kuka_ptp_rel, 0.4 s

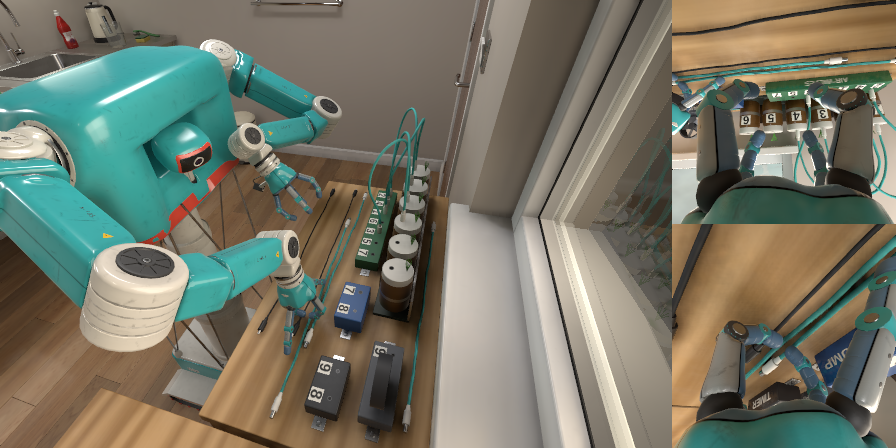R joints 76 39 -102 105 59 -61 98, 419 -144 11, 21 -2 -98, 97 -7 21, 9, tips 0 -11 111, 96 0 108, 0 11 111, -96 0 108. L joints 56 28 -78 138 22 -115 51, 336 91 140, 62 0 -78, -49 78 -39, 72, tips 0 42 123, 42 0 123, 0 -43 123, -43 0 123. Torso joints 471. Base. Camera 628 -539 672, -24 72 -66, 96 29 -4

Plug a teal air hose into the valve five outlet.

R: PTP_REL {A1 -0.89, A2 -1.02, A3 -0.62, A4 -1.99, A5 -0.59, A6 1.08, A7 -0.36}
R: GRIP(8.8)
L: PTP_REL {A1 -0.05, A2 0.09, A3 -0.05, A4 -0.15, A5 -0.04, A6 0.25, A7 -0.06}
